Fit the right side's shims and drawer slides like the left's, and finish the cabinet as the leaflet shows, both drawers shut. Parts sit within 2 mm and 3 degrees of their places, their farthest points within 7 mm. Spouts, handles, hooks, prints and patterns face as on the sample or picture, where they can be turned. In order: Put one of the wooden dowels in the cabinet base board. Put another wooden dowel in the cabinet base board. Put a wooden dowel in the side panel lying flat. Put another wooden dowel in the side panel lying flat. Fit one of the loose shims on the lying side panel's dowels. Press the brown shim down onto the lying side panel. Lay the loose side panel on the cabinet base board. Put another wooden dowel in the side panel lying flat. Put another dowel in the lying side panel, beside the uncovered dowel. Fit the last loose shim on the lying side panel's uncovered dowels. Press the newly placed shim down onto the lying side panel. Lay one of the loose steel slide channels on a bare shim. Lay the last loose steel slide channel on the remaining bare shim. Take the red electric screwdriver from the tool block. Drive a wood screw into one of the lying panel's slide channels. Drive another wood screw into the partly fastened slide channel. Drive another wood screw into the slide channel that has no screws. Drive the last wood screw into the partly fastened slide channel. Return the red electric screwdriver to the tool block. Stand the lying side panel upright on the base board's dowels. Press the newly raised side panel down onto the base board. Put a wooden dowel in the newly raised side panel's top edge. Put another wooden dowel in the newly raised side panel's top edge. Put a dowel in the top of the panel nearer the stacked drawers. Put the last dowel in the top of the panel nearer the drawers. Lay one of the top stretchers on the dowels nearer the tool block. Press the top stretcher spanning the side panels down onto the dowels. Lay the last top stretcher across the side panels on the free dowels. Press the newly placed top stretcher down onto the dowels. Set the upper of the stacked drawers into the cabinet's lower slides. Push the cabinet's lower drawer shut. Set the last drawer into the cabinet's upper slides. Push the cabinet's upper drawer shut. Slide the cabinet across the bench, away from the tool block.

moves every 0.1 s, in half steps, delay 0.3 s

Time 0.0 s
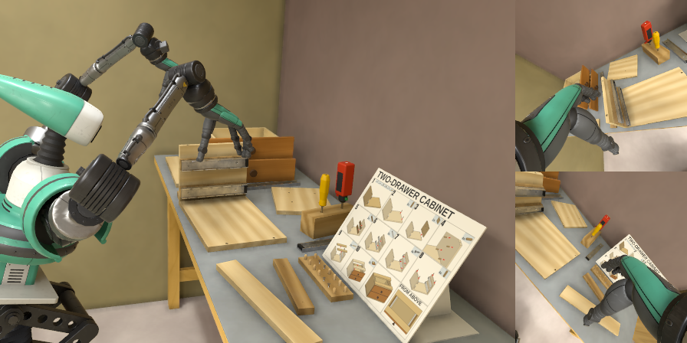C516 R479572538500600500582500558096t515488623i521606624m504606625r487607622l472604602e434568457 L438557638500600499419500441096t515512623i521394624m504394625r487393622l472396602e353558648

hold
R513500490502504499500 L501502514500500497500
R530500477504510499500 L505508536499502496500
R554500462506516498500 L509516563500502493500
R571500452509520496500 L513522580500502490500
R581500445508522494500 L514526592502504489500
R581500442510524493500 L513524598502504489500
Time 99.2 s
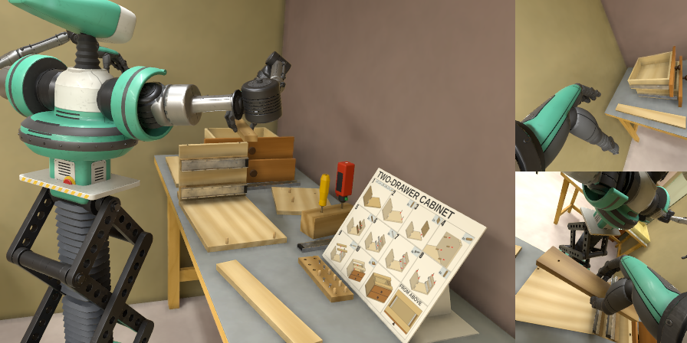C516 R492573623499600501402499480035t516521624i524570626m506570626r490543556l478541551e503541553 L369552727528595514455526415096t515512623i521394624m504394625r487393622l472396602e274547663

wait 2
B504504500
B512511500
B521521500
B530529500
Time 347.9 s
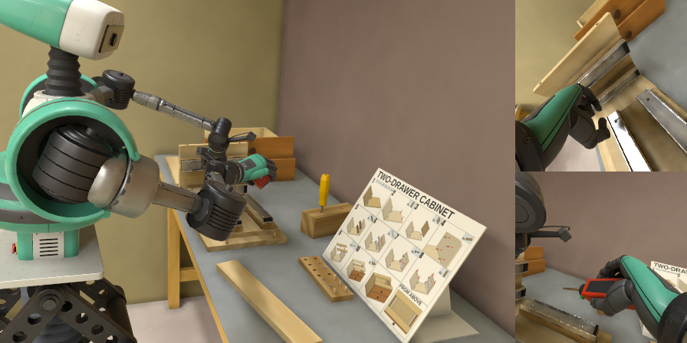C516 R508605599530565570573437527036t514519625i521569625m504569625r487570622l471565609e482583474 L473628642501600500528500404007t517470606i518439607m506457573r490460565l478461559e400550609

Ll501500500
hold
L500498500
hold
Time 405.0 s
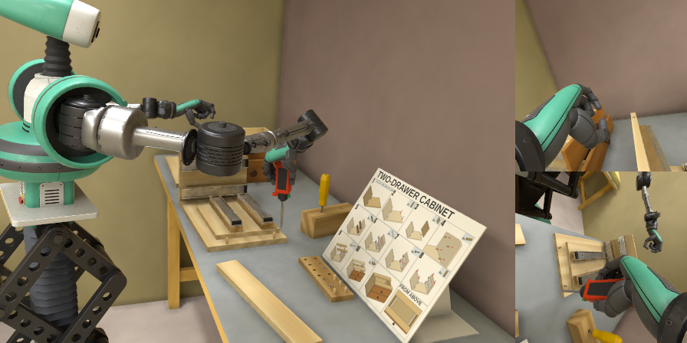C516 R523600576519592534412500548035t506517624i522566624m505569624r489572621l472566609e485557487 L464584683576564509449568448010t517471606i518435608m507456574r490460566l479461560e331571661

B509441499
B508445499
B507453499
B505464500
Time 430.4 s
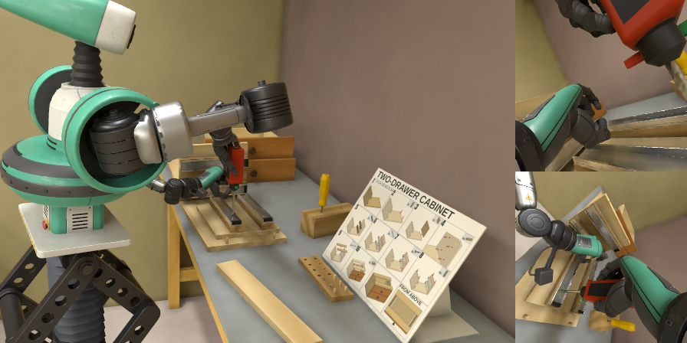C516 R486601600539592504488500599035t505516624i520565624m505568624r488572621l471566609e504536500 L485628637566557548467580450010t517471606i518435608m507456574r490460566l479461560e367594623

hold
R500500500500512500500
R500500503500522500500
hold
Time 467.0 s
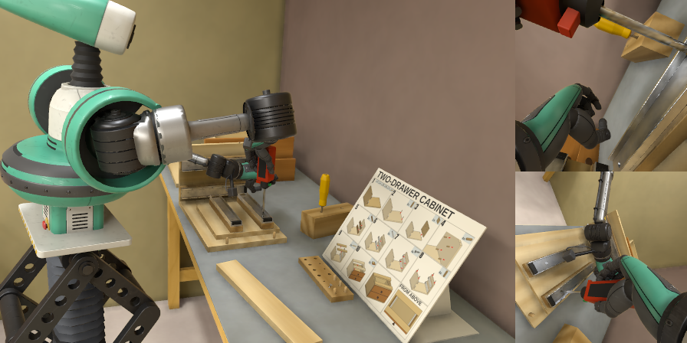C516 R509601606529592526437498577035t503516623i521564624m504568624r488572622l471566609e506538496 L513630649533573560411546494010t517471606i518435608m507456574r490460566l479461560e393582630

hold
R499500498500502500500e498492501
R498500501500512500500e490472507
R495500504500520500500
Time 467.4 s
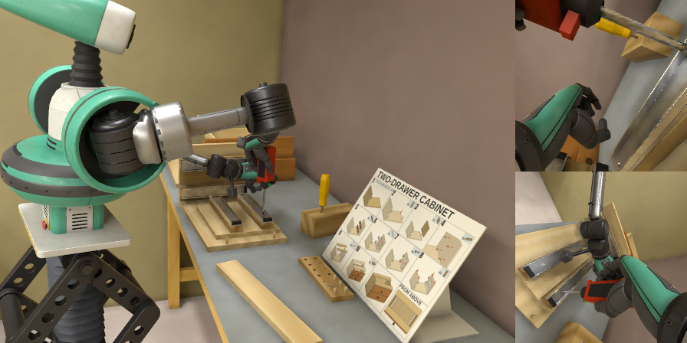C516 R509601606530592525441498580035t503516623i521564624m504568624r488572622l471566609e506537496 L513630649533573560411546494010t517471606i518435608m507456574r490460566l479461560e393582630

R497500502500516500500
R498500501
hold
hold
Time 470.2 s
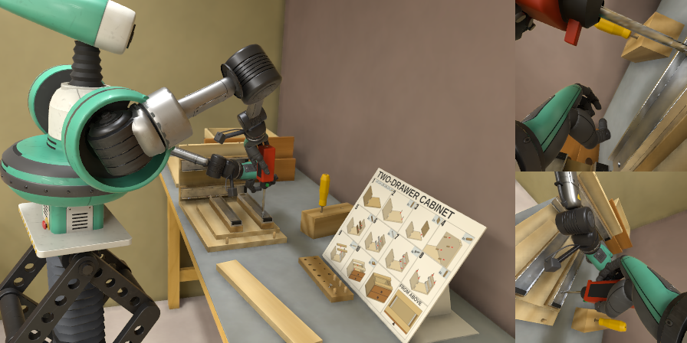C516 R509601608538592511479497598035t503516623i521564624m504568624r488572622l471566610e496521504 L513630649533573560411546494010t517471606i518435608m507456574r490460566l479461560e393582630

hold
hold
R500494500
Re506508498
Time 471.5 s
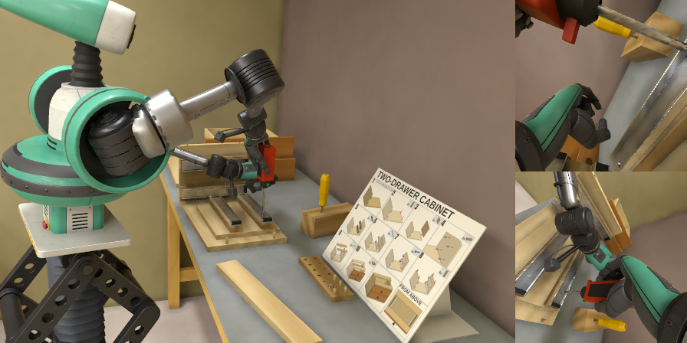C516 R509600608538592511479497598035t503516623i521564624m504568624r488572622l471566610e498524503 L513630649533573560411546494010t517471606i518435608m507456574r490460566l479461560e393582630

R499502498e509516496
Re508514497
R500502500
R500504500e508516494
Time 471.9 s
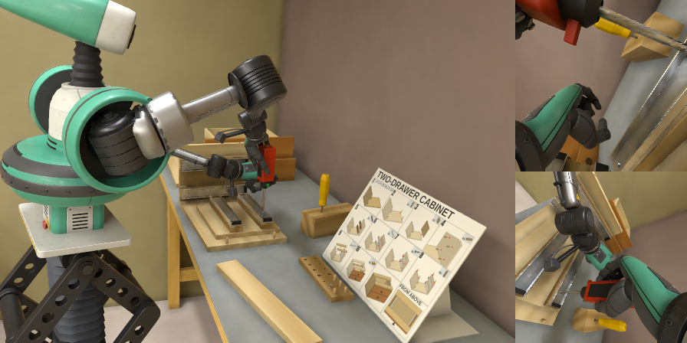C516 R509601608538592510479498598035t503516623i521564624m504568624r488572622l471566610e500527501 L513630649533573560411546494010t517471606i518435608m507456574r490460566l479461560e393582630

Re509520496
R500506500
Re506516498
R500508500
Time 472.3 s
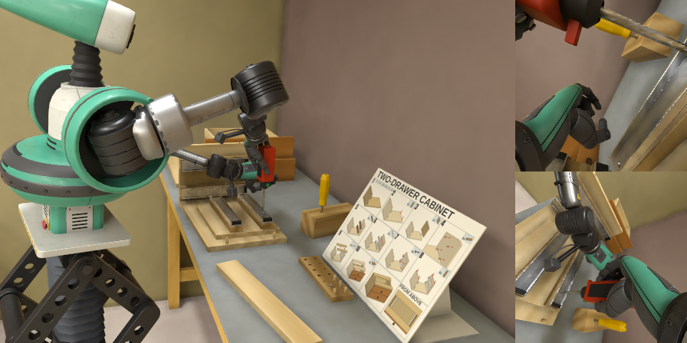C516 R509601608538592511478498598035t503516623i521564624m504568624r488572622l471566610e502530501 L513630649534573560411546494010t517471606i518435608m507456574r490460566l479461560e393582630

R502510499
hold
R502512499
hold
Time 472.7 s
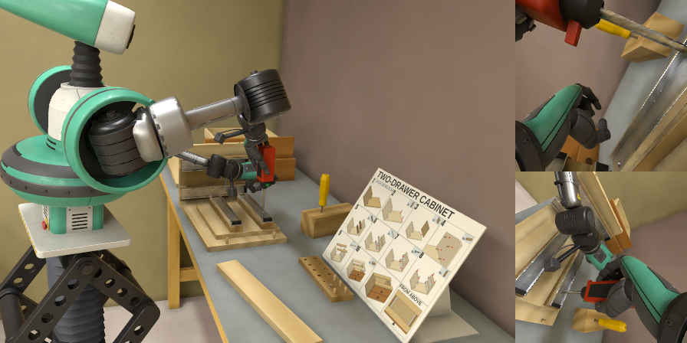C516 R509601608538592511478498598035t503516623i521563624m504568624r488572622l471566610e503532500 L513630649533573560411546494010t517471606i518435608m507456574r490460566l479461560e393582630

R500514500
hold
R502516499
hold
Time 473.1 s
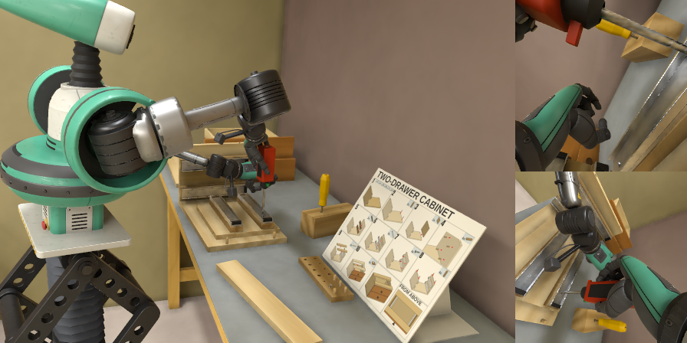C516 R509601608538592511478497598035t502516623i521563624m504567624r488572622l471566610e503532500 L513630649534573560411546494010t517471606i518435608m507456574r490460566l479461560e393582630

R502518499
R502518499
R502520499
hold
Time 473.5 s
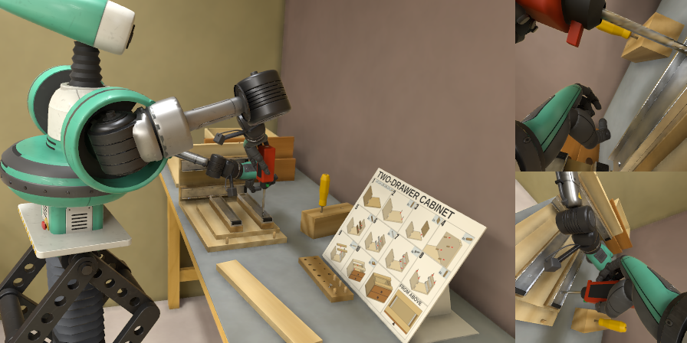C516 R509602608539592511478497598035t501515623i521563624m504567623r488572622l471567610e503532500 L513630649534572560411546494010t517471606i518435608m507456574r490460566l479461560e393582630

R502520499
R502522499t509548483i500482493m500489496r500494498l502497499
hold
R502522499
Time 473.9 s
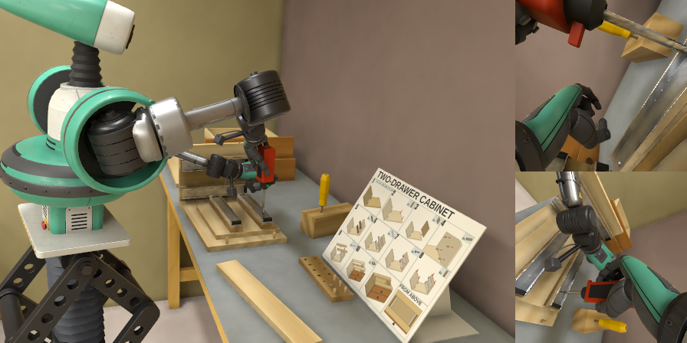C516 R509602608539591511478497598035t501515623i521562623m504567623r488572622l471567610e503532500 L513630649534572560411546494010t517471606i518435608m507456574r490460566l479461560e393582630

R503522498i499484494r500495499l502498500e506518498
R503522498
Rt511549483i498485494
hold
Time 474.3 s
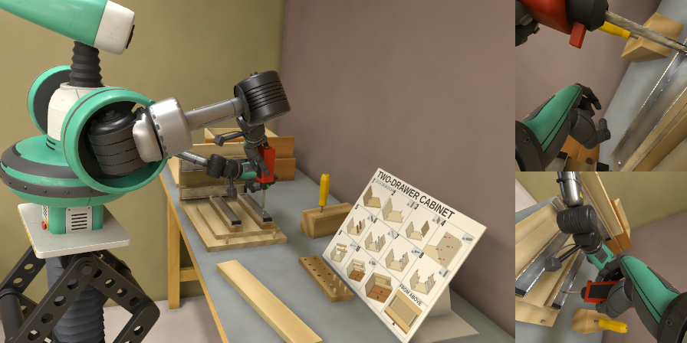C516 R508602608539591512478497597034t501515623i522562623m504567623r488572621l471566609e503533500 L513630649534572560411546494010t517471606i518435608m507456574r490460566l479461560e393582630

hold
hold
hold
hold
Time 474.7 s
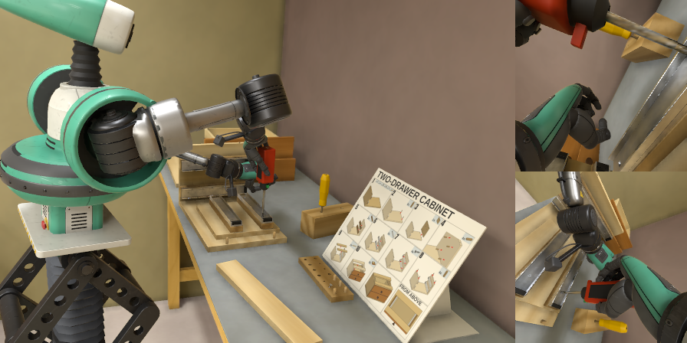C516 R509603608539591512478497597034t501515623i521562623m504567623r488572621l471567609e503534500 L513630649534572560411546494010t517471606i518435608m507456574r490460566l479461560e393582630

hold
R502520499t512549484i499483494l501498500
R502522499
R502522499
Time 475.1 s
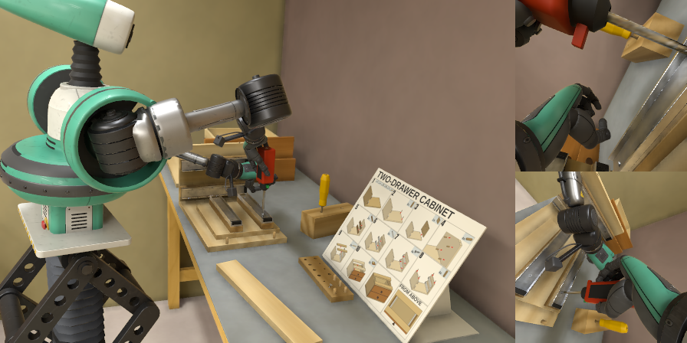C516 R509603608539591512478497597035t501515623i521562623m504567623r488572621l471567609e503534500 L513630649534572560411546494010t517471606i518435608m507456574r490460566l479461560e393582630

R502524499
R503526498
R503526498t517550483i499484494m500490498l502497500
R503526498
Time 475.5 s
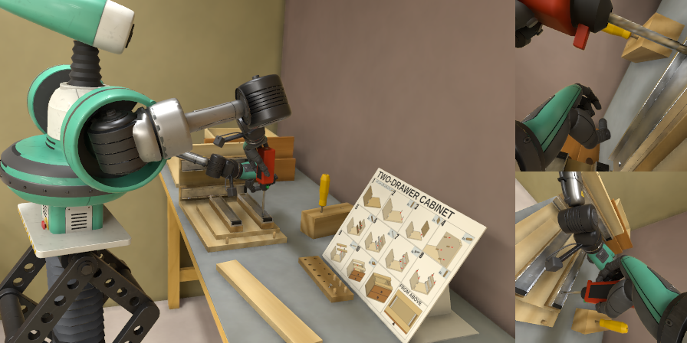C516 R509603608539591512478497597035t501515623i521562624m504567623r488572621l471567609e503534500 L513630649534572560411546494010t517471606i518435608m507456574r490460566l479461560e393582630

hold
hold
hold
hold
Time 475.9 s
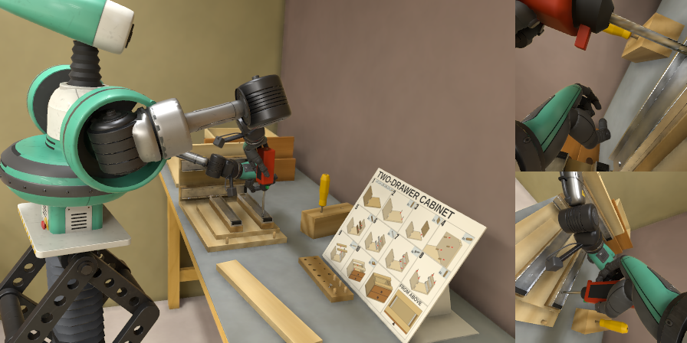C516 R509603608539591512478497597035t503515623i521562624m504567624r488572621l471566609e503534500 L513630649534572560411546494010t517471606i518435608m507456574r490460566l479461560e393582630

hold
hold
R502524499
R502526499
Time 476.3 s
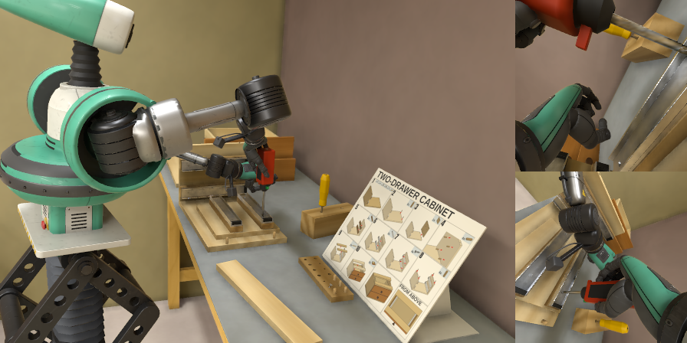C516 R509604608539591512477497597035t503515623i521562624m504567624r488572621l471566609e503534500 L513630649534572560411546494010t517471606i518435608m507456574r490460566l479461560e393582630

hold
hold
R504528499
hold
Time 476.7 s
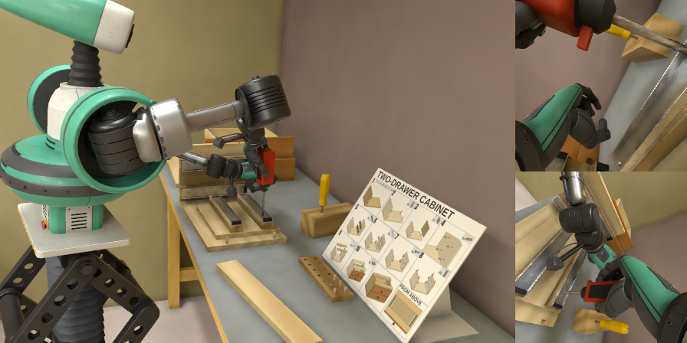C516 R508604608539591512477497597035t502515623i521562624m504567624r488572621l471566609e503534500 L513630649534572560411546494010t517471606i518435608m507456574r490460566l479461560e393582630

R502528499
hold
hold
hold
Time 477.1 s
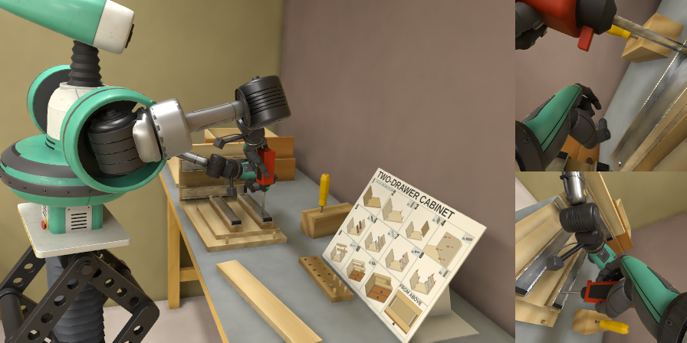C516 R508604608540591512477497597035t502515623i521562623m504567624r488572621l471566609e503534500 L513630649534572560411546494010t517471606i518435608m507456574r490460566l479461560e393582630

hold
hold
hold
R504528499
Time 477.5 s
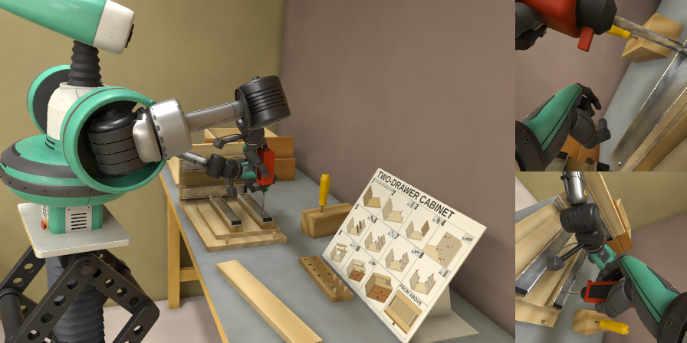C516 R508604608540591512477497597035t502515623i521562623m504567624r488572621l471566609e503534500 L513630649534572560411546494010t517471606i518435608m507456574r490460566l479461560e393582630

hold
R503530498
hold
hold
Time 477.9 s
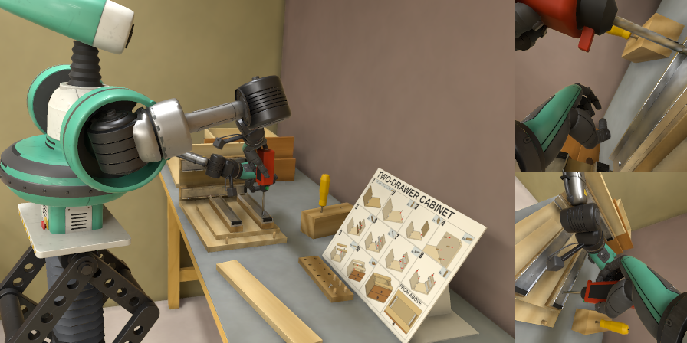C516 R508604608540591512477497597035t502515623i521562623m504567624r488572621l471566609e503535501 L513630649534572560411546494010t517471606i518435608m507456574r490460566l479461560e393582630

R504530499
hold
hold
R503530498
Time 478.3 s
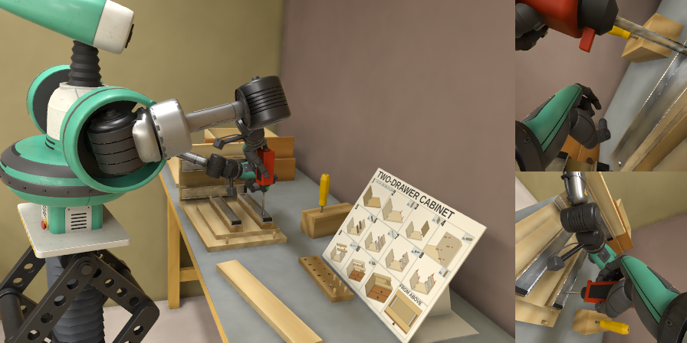C516 R508604608540591512477497597035t502515623i521562623m504567624r488572621l471566609e503535501 L513630649534572560412546494010t517471606i518435608m507456574r490460566l479461560e393582630

hold
hold
R504528499
R504522499
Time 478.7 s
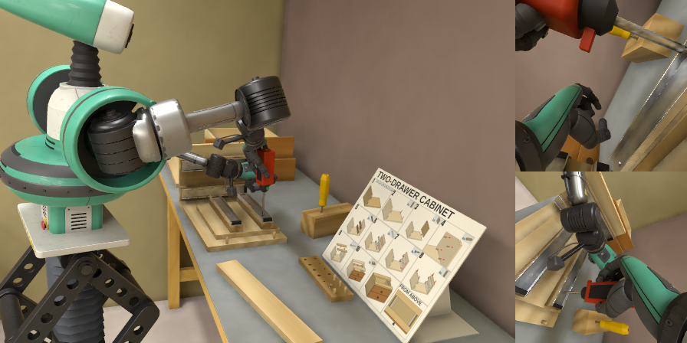C516 R508604608540591512477497597035t501515623i521562623m504567624r488572621l471566609e503535500 L513630649534572560412546494010t517471606i518435608m507456574r490460566l479461560e393582630

R503514500
R502508499
R500502500
R500502500
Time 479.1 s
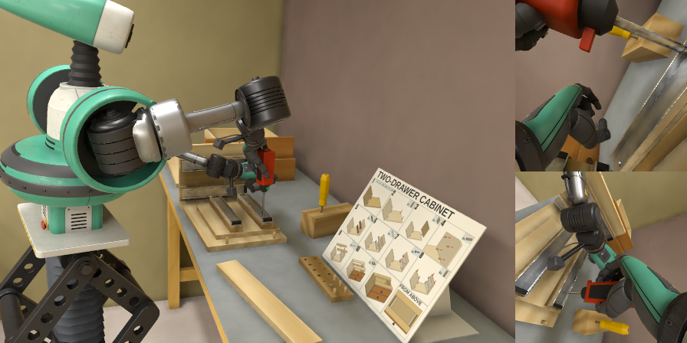C516 R508604608540591512477498597035t502515623i521562623m504567624r488572621l471566609e503535500 L513630649534572560411546494010t517471606i518435608m507456574r490460566l479461560e393582630

Ri499482493
hold
hold
R498496501t512549482l501499500
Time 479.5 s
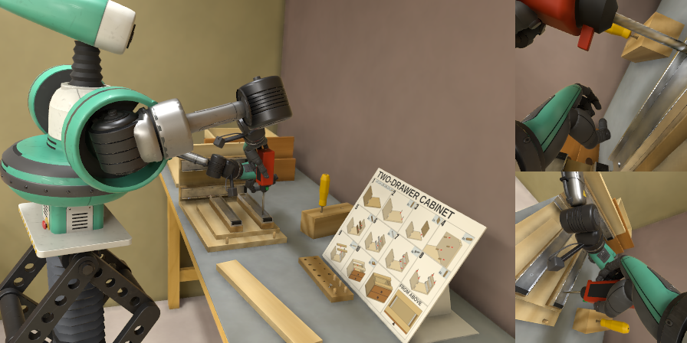C516 R509604608539592510478498597035t505515624i521563624m504568624r488571621l472566609e503534500 L513630649533573560411546494010t517471606i518435608m507456574r490460566l479461560e393582630

R498488501
R498480501
R500474503t508547482i498478491m500488495
R500474500t506547482m500487495l501500500
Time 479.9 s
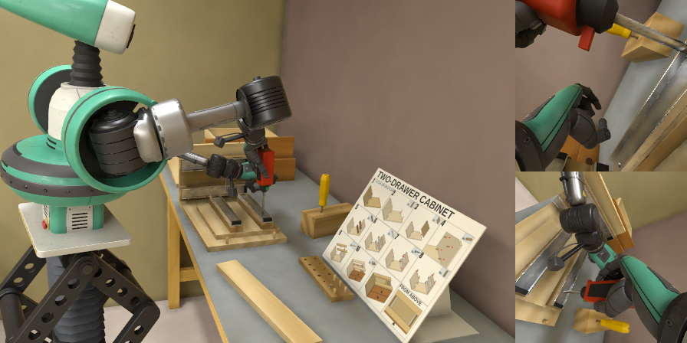C516 R509603607538592510478499598035t508516624i522565625m504568625r488571621l472565610e503534500 L513630649533573560411546494010t517471606i518435608m507456574r490460566l479461560e393582630

R500478500
R499484498t505546483i500476491
hold
hold
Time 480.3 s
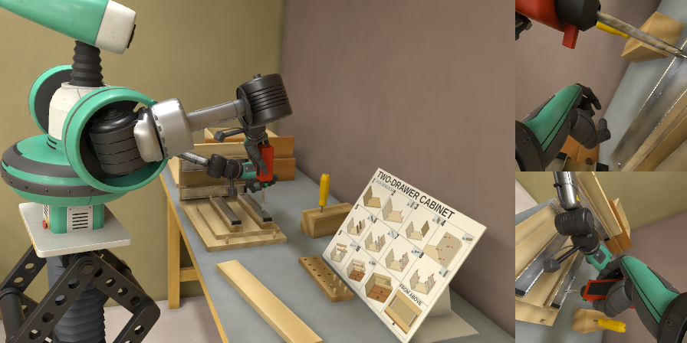C516 R509599608538592510478498598035t507517624i519566625m504569625r487571621l471565610e503533499 L513630649533573560411546494010t517471606i518435608m507456574r490460566l479461560e393582630

Rt504546483r501495499l502500499
R500498497 L500500497
R504494489500498500500t504546483l503498500e501492492 L508498477
R512490476500496500500e506488475 L517498452500502497500
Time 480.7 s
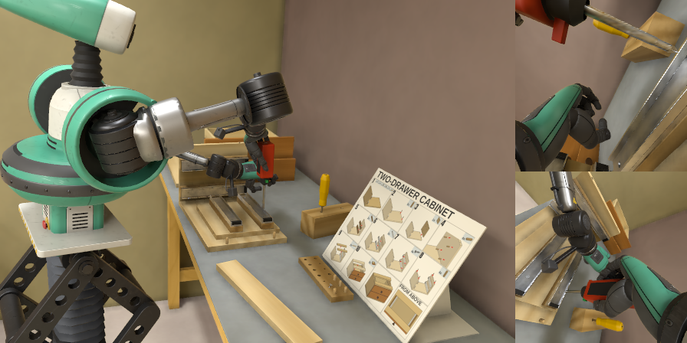C516 R509598608538592510478498598035t507517624i519566625m503569625r487571621l471565610e503532499 L513630649533573560411546494010t517471606i518435608m507456574r490460566l479461560e393582630

R521490454500492500500t504546483l503498500 L526498428499504496500
R531492434500488500500 L532496416499506496500
R540498413500486500500 L537498403499506496500
R549496401499482498500t503546483m501487495 L539496401501506494500
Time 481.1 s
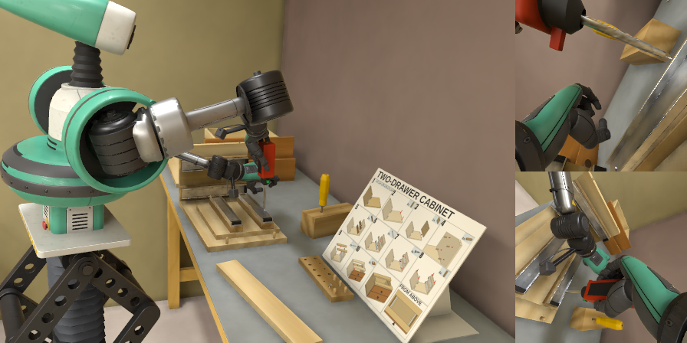C516 R510597605537592511477498597035t506517624i519566625m503569625r488572621l471566610e505531494 L515630643535572560412547495010t517471606i518435608m507456574r490460566l479461560e396584628

R551496395499482498500e517520392 L539496401500506493500e546522471
R551496395499482498500e508524394 L539496401498506494500e546518468
R549498396498482501500t503546483i501477491e502530399 L539496401498508494500e548518464
R549498396498480501500e495534404 L539496401498508494500e547520460
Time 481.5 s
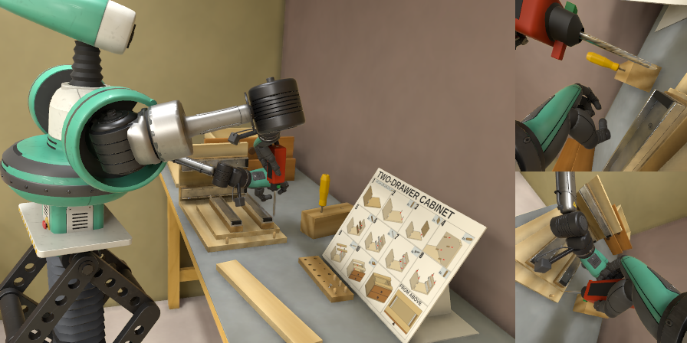C516 R519597584536592516464498593035t504517623i519565625m504568624r488572621l471566609e510534474 L524630621541571558414551498010t517471606i518435608m507456574r490460566l479461560e404589623

R551500395497480500500e489534411 L536498401499506496500e547520455
R551498395497480500500e483530418 L537496400499506496500e549518451
R551496395497482500500t503547483i499479492l502498499e479526426 L539496401500506493500e548514447
R551498395497482500500e478522434 L537498403498506494500e547512445
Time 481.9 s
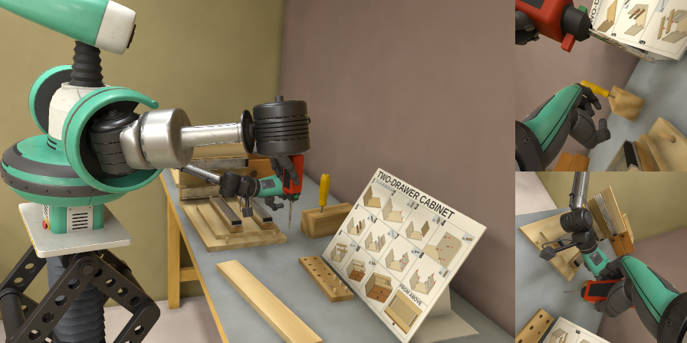C516 R528597565533592520453498588035t504516623i521564624m504568624r488572621l472566609e509541453 L532629603546570555415553502010t517471606i518435608m507456574r490460566l479461560e414593614

R551498395497480500500e477518442 L535496404498506494500e544510442
R551500395497480500500e479516451 L535496409498506494500e543508443
R549504396497480500500e479512458 L530498423499506496500e535504449
R546510401497480500500e482510469 L523498440499506496500
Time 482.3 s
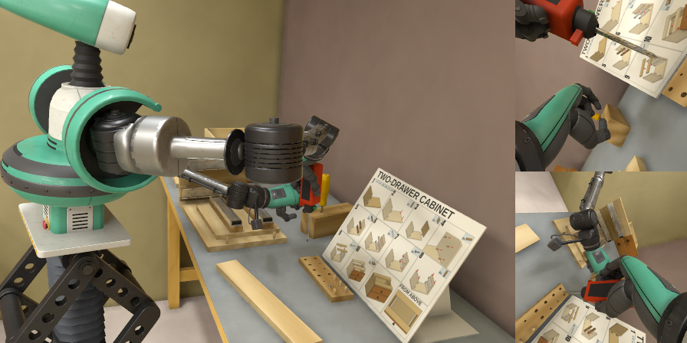C516 R538597544531592524442499581035t503516623i521564624m504568624r488572621l471567609e504546439 L540629583550569552418557505010t517471606i518435608m507456574r490460566l479461560e424596603

R532526429498484501500l502499500 L510498467
R517542460498488501500 L502498489
R505548486 L498502501
R502538499
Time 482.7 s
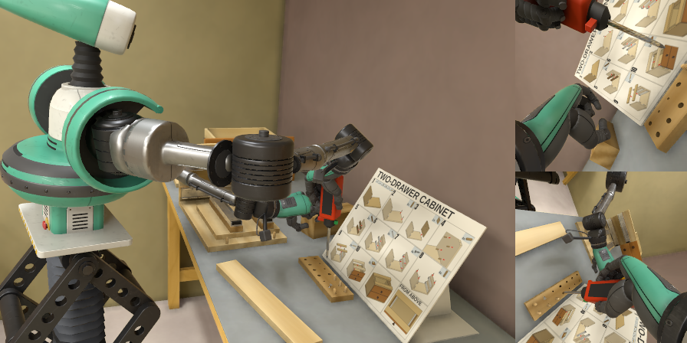C516 R548599522527592528430499571035t502516623i521564624m504568624r488572621l471567609e500548432 L546628567555567550420559508010t517471606i518435608m507456574r490460566l479461560e430595594

R498522501
hold
hold
hold
